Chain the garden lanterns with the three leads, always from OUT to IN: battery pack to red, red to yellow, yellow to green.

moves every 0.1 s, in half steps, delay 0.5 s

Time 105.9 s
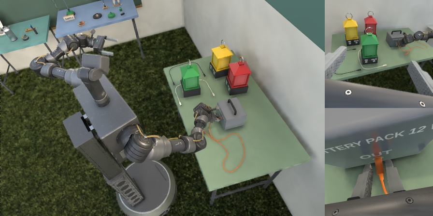C553 R558833461560579513522500402024e509766382 L391714541595529489485513402110e285700493

R468480482500470494500
R472492482500462494500
R474496482500460494500e522496436
R476496482500460496500e522492440
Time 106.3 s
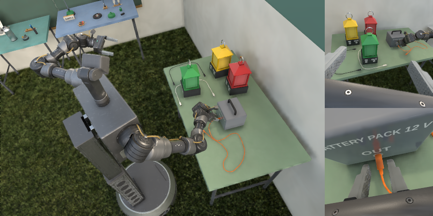C553 R554828460560579514523499403045e509768377 L392714541595529489484513402110e285700493

R476498482500460496500
R480496486500460498500
R482500488498458500500
R486500490498458500500
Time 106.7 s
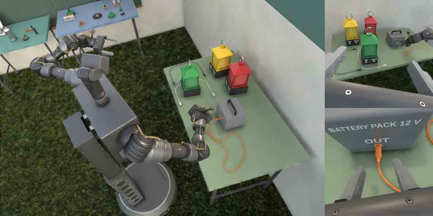C553 R546824456559576529546498411050e513768365 L392714541595529489484513402110e285700493

R488502490498458500500
R488502490498460500500
R486502490498460502500
R486502490498458502500
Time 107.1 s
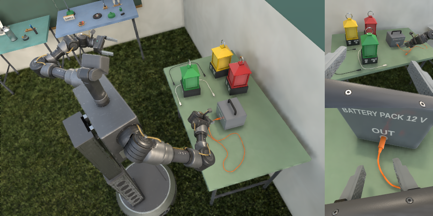C553 R542823453550575544569496428050e518764355 L391714541595529489484513402110e285700493

R488502490496458502500
R488502488496458500500
R486504488496460500500
R488502488498460502500
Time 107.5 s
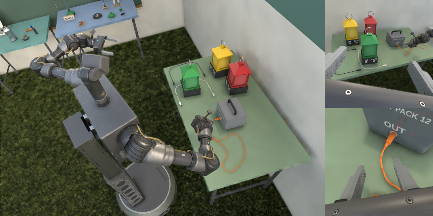C553 R539824451536576555586495450050e522760348 L392714541595529489484513402110e285700493

R488502488498460502500
R488502486498460502500
R488502488496458500500
R488502488496458502500
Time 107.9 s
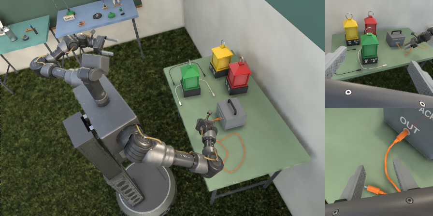C553 R537824449521577560596495473050e525755345 L392714541595529489484513402110e285700493

R488500488496460502500
R488502488496460502500
R490502488496460500500
R490502488496458500500
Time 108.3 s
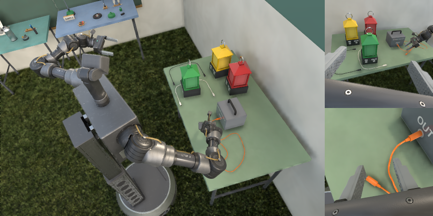C553 R534825447501578562600495505050e528751344 L392714541595529489485513402110e285700493

R490500488494460502500
R492500488494460502500
R492500490494462502500
R494502490496468500500
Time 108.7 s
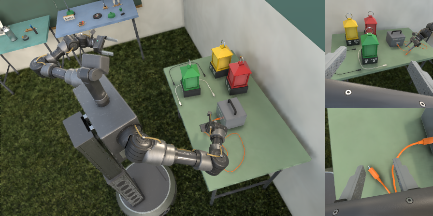C553 R532825444485580558596496529050e530747348 L392714541595529489485513402110e285700493

R494500492498476500500
R496500492498486500500
hold
hold
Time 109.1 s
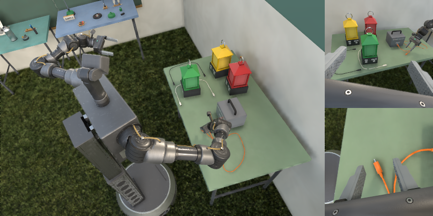C553 R531825442470581549584499554050e532742356 L392714541595529489485513402110e285700493

hold
hold
R498518504500500500474
R496536508
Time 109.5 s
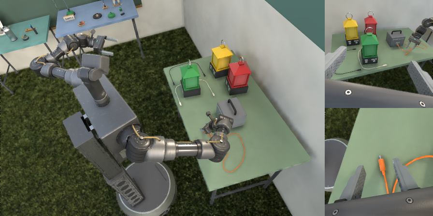C553 R529825441462582543575500566050e533740360 L392714541595529489485513402110e285700493

R494550510
R494550512
R496544508500500500500
R496534506
R498528504
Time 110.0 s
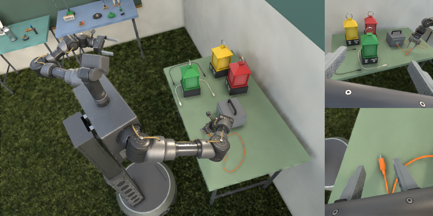C553 R529827441462582543575500566043e532741362 L391714541595529489485513402110e285700493

R498526502
R500518500
hold
hold
